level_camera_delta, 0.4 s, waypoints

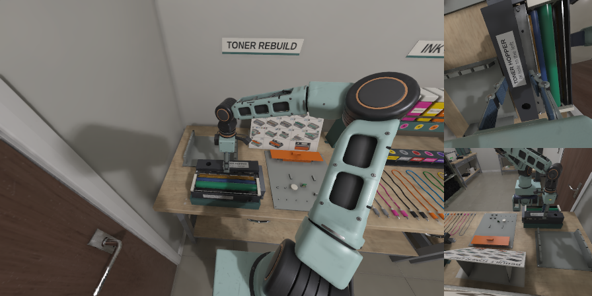R 23 542 446, 1 100 0, -7 0 -100, 55. Base. Camera 1559, 0 70 71, 100 0 0

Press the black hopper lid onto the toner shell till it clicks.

R498502500500500502491 B500500500
